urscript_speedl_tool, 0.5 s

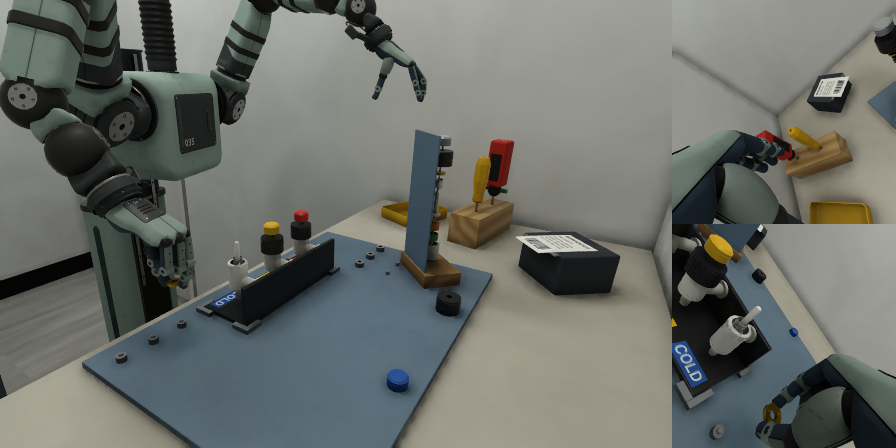R -212 260 476, 9 100 -2, 94 -9 -33, 7, tips 12 24 104, 13 52 105, 5 37 55, -9 34 49. L 139 33 929, 0 100 0, -96 0 27, 81, tips 13 10 103, 18 -89 104, 3 -89 105, -11 -90 102. Base. Camera 352, 1 34 94, 100 -2 0

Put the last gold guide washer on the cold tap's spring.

speedl(in_tool([0.142, 0.086, -0.100, 0.01, -0.01, -0.09]), a=5) # right
rq_move(255) # right
set_thumb([0.000, 0.000, 0.000]) # right
set_index([0.000, 0.000, 0.000]) # right
set_middle([0.000, 0.000, 0.000]) # right
set_ring([0.000, 0.000, 0.000]) # right
speedl(in_tool([-0.001, 0.000, 0.000, 0.00, 0.00, 0.00]), a=5) # left
rq_move(0) # left
set_thumb([0.000, 0.000, 0.000]) # left
set_index([0.000, 0.000, 0.000]) # left
set_middle([0.000, 0.000, 0.000]) # left
set_ring([0.000, 0.000, 0.000]) # left
set_base([0.000, 0.000, 0.000])
